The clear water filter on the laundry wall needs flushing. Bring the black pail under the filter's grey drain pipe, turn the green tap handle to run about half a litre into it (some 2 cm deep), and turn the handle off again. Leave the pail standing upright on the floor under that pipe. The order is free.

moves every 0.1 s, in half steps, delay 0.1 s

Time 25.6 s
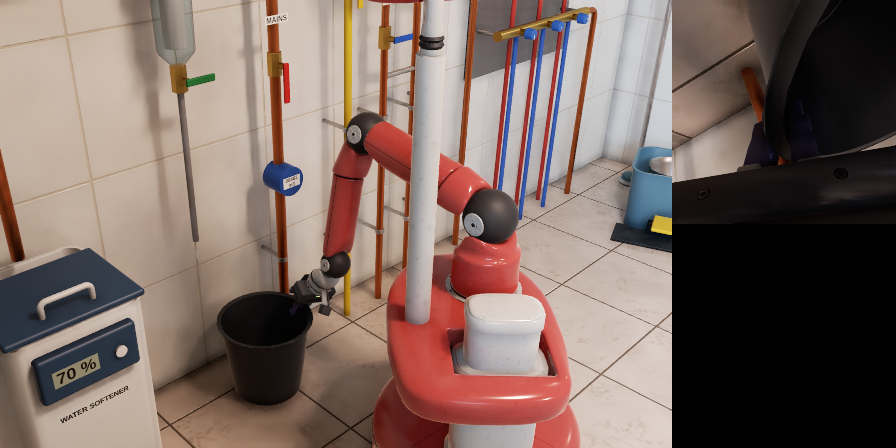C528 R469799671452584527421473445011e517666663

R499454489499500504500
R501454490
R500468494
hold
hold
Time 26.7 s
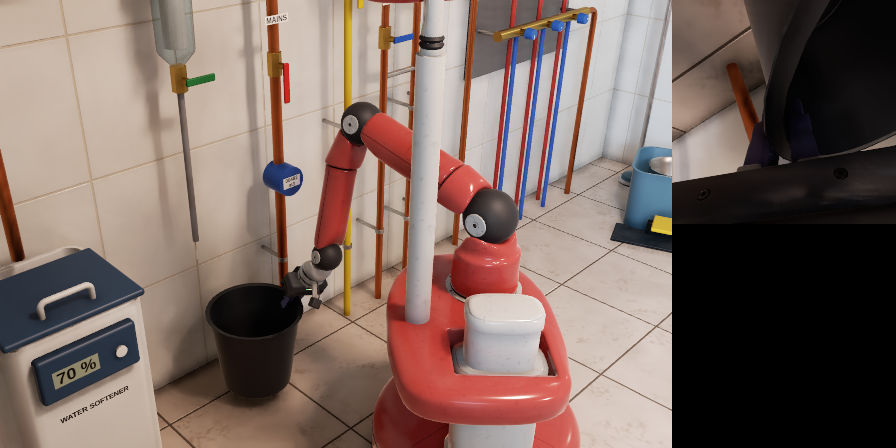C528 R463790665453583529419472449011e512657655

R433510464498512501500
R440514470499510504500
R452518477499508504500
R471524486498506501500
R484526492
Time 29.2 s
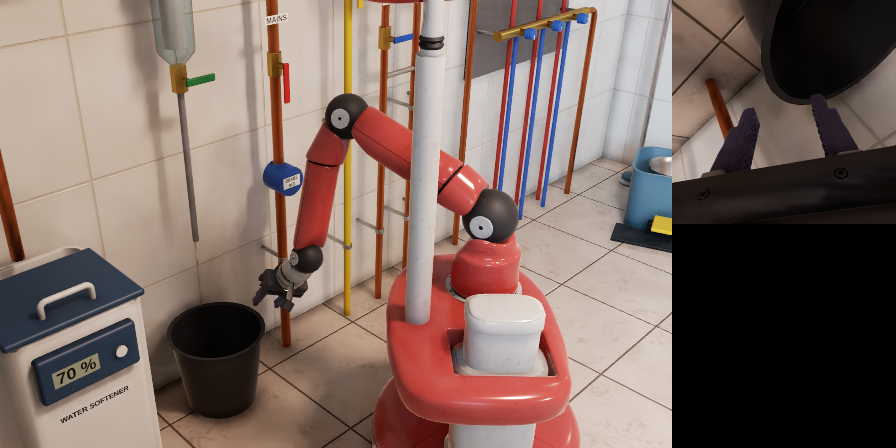C528 R453773646450579536415462464050e507643636

R511396474499512527500
R506394475499512527500
R502394476498512524500e542434465
R499392479498512524500
R495392478499512527500
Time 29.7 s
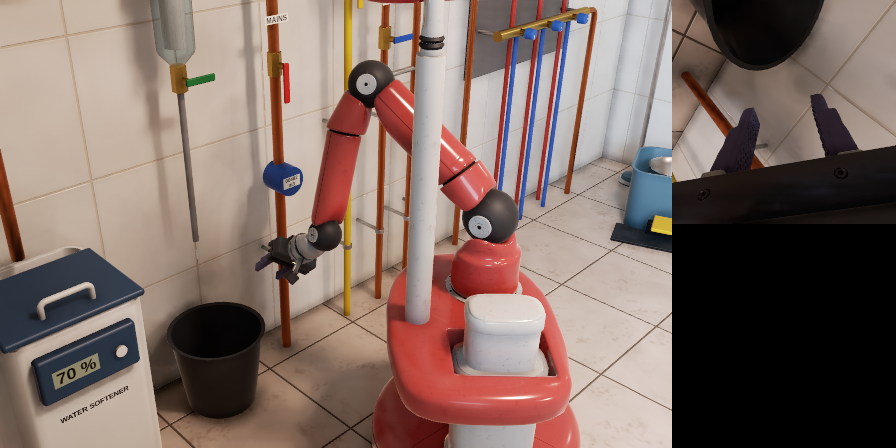C528 R456744639437566542423442474050e519624631

R493392480499512527500
R493392480498512524500
R492392482498512524500
R492392483499512527500
R492392483499512527500
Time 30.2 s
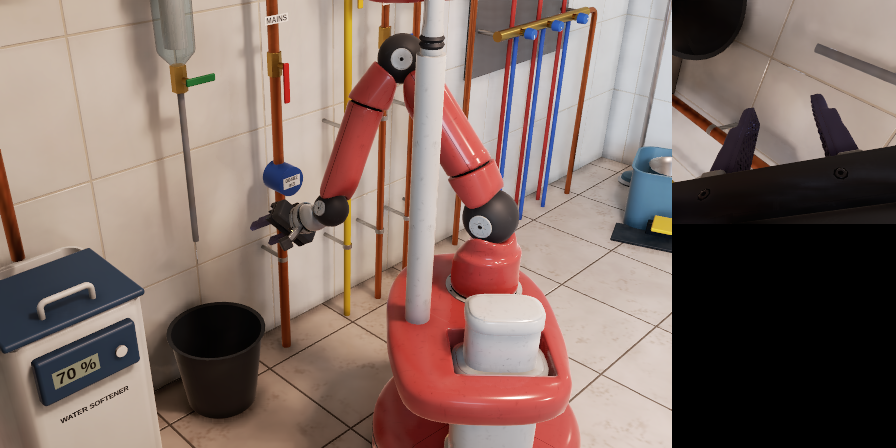C528 R454715633428550548436425484050e534608620

R492392482497512526500
R492390483498512524500
R493390486500512525500
R491390485499512527500
R491392485497512526500
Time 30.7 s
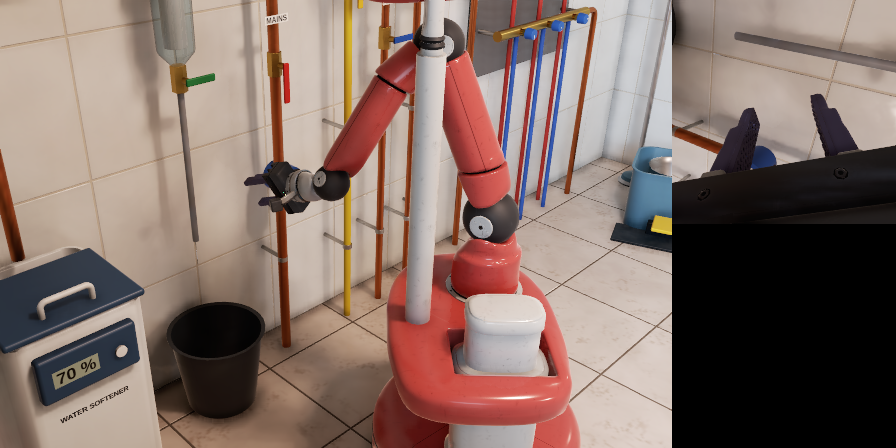C528 R452685629424533556455411491050e551598608

R491392485499512527500
R493390486500514525500
R490390489498514524500
R488390491497512526500
R485394496499510527500
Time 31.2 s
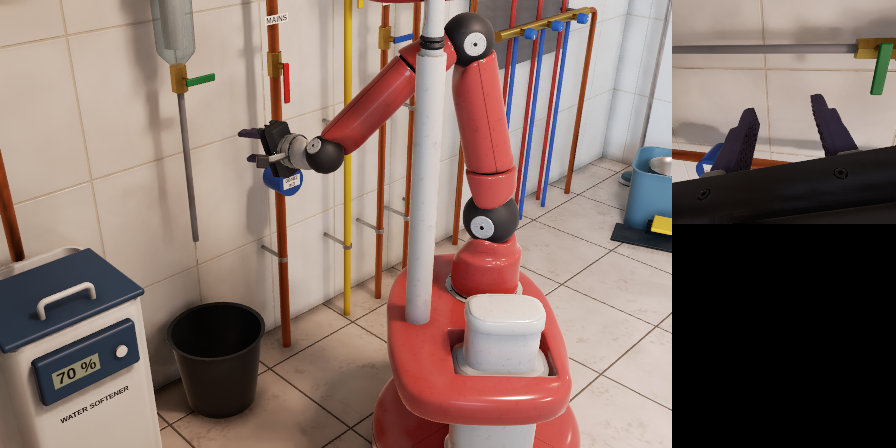C528 R449655625426516565477403497050e562594600

R481392503499512527500
R474406512498512522500
R470428519500508516500
R471454526501504511500
R475476525500502506500
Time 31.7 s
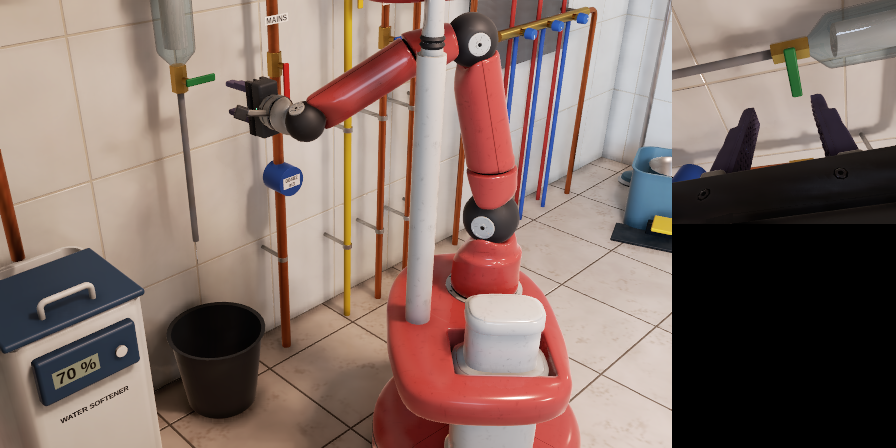C528 R442629626431502572497400500050e562594599

R483490518
hold
hold
hold
hold
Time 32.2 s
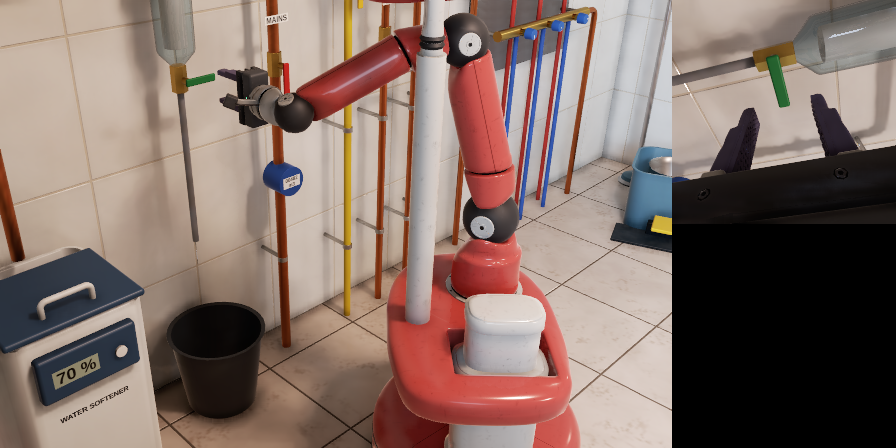C528 R438626630431500573500400500050e559595601

R494502525500500500497
R483504551500500500494
R471506571
R466504576
R465502565
R469500550
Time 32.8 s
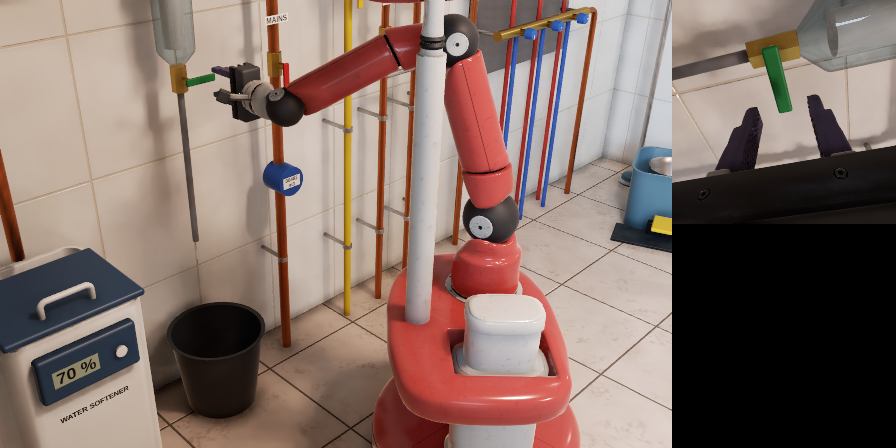C528 R432628644431500573500400500044e554597606

R475498535
R484500523500500500497
R493498511
hold
hold
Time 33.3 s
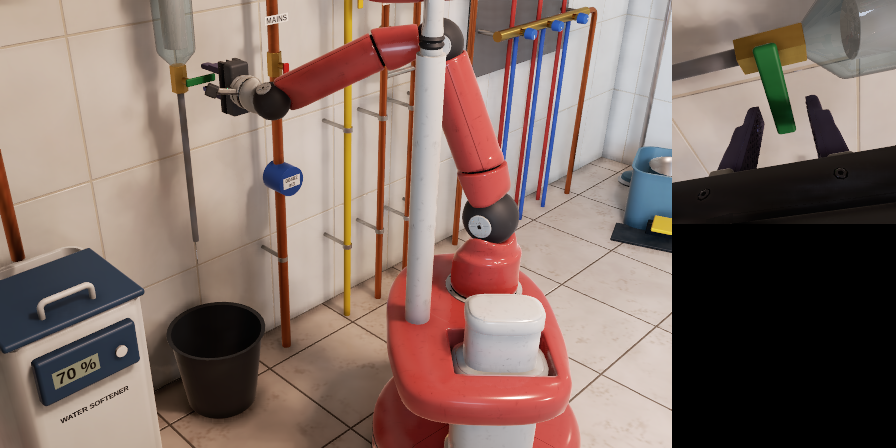C528 R426628653431500573500400500041e549599611

R502498499500500500460
hold
hold
hold
R502496500500500502500
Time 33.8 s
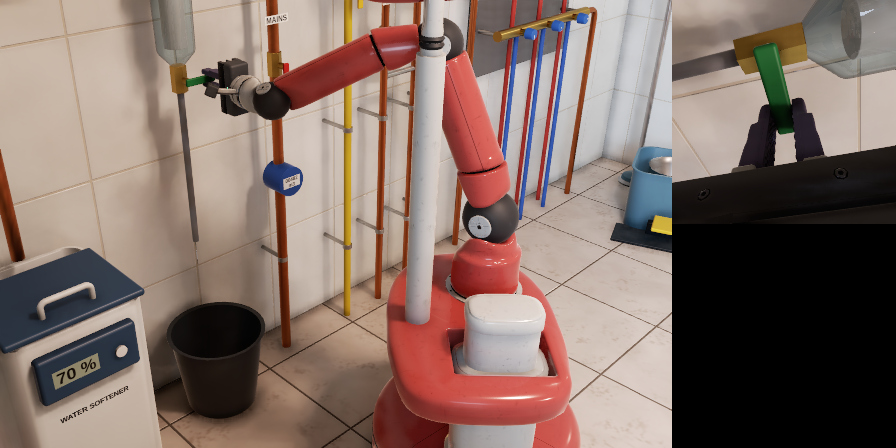C528 R426628653431500573500400500017e549599611

R502502500491500512500
R500508498480500522500
R500512498474500528500
R499514498472500530500
R499514496472500530500
R497512495474500530500
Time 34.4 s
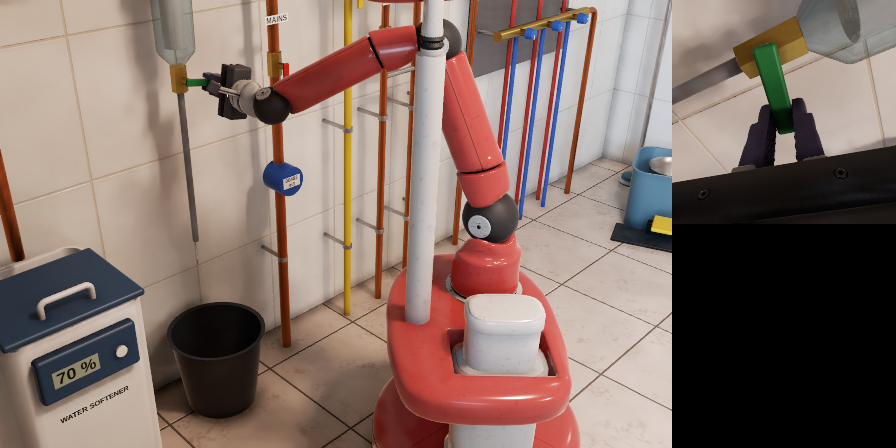C528 R426631652431500573517403516017e548600612

R497512495474500528500
R495512495474500528500
R496512493472500528500
R494510492472500528500
R494510492474500528500
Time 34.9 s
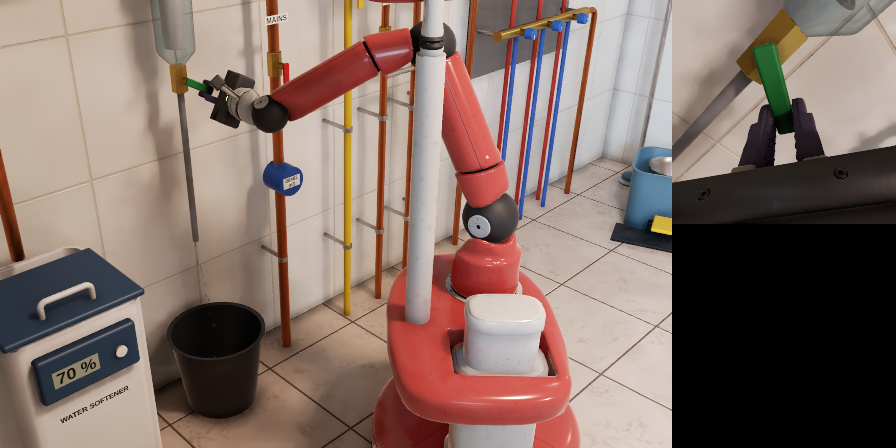C528 R424635651431500572539416538017e546601614

R492508492474500528500
R492508492472500528500
R492508490472500528500
R490506489474500528500
R490504489474500528500
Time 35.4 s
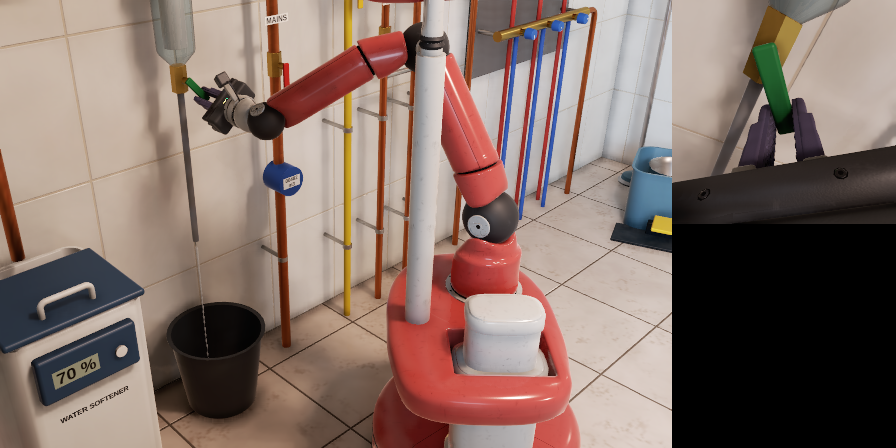C528 R422638649431500572557439555017e543603616

R490504489474500528500
R490502489474500528500
R488502489474500528500
R488500489474500528500
R489500487474500528500
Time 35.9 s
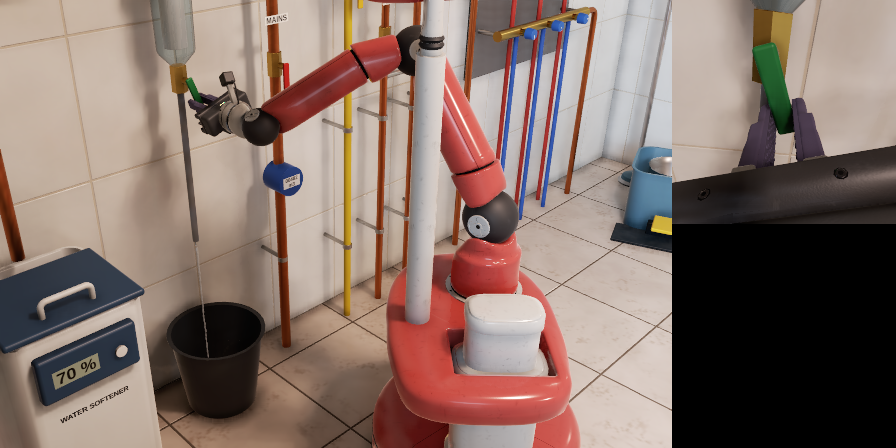C528 R420640647431500572569469566017e539605619

R489498487474500528500
R489496487474500528500
R488496489475500527500
R494496492483500516500
hold
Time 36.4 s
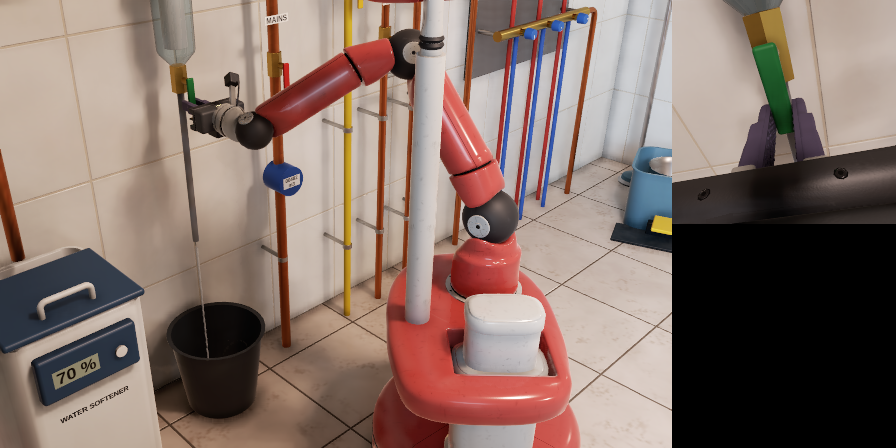C528 R417641644431500573572502569017e536607620

hold
hold
hold
hold
hold
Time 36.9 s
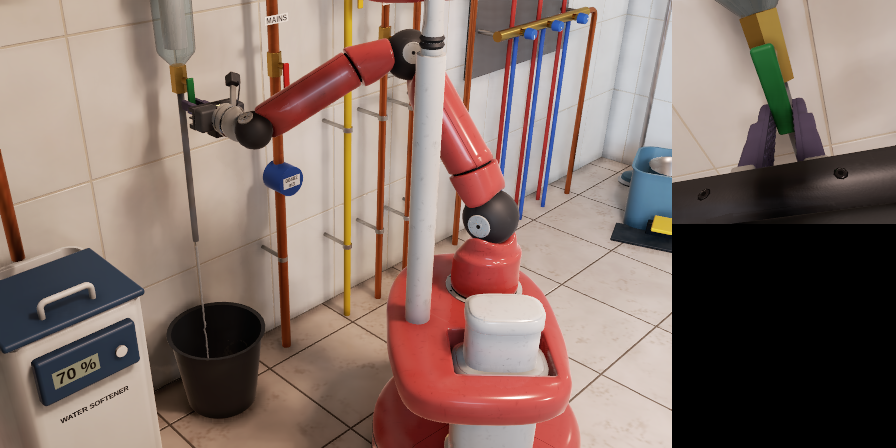C528 R417641644431500573572504569017e536607620

hold
hold
hold
hold
hold
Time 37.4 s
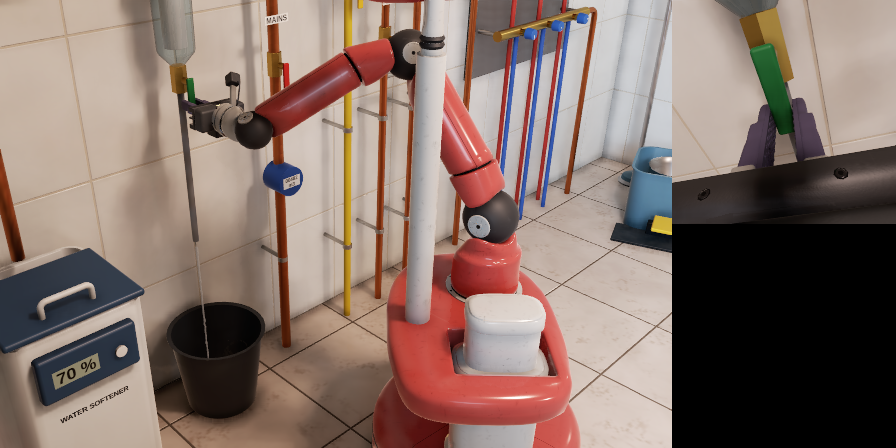C528 R417641644431500573572504569017e536607620

hold
hold
hold
R497496495497500505500
hold
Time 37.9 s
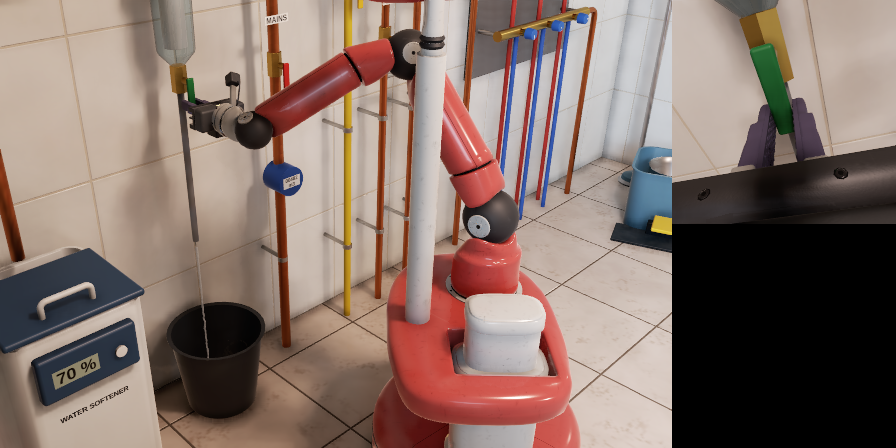C528 R417641644431500573572504569017e536607620

hold
hold
hold
hold
hold
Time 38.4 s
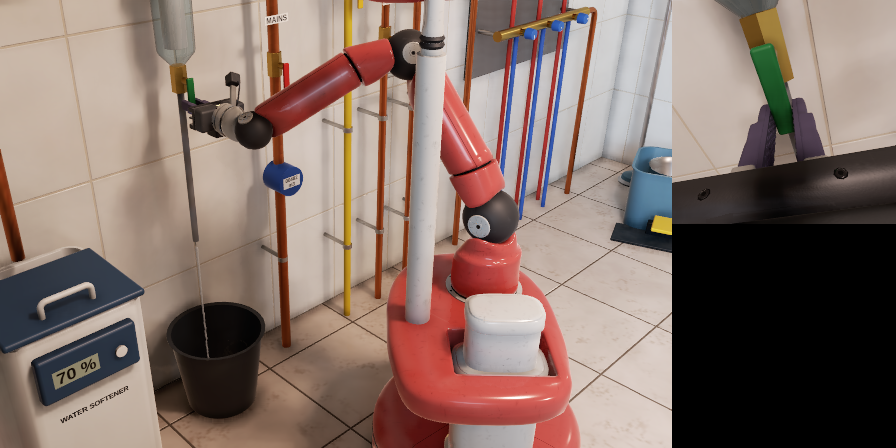C528 R417641644431500573573504569017e536607620

hold
hold
hold
hold
hold
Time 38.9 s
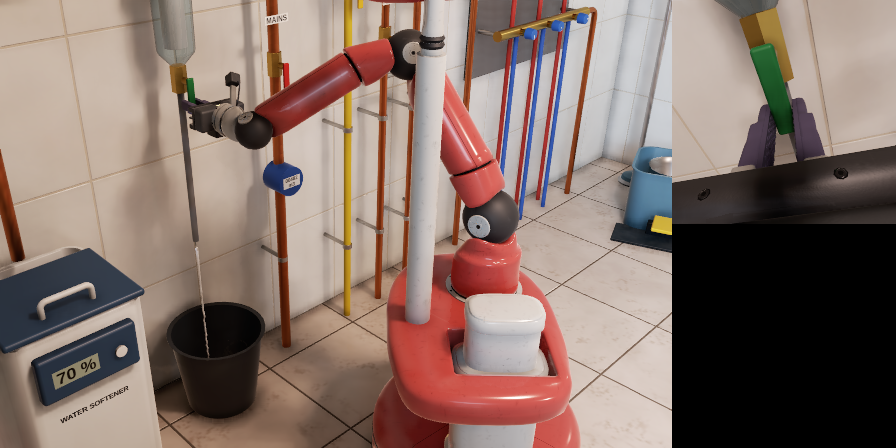C528 R417641644431500573573504569017e536607620

hold
hold
hold
hold
hold
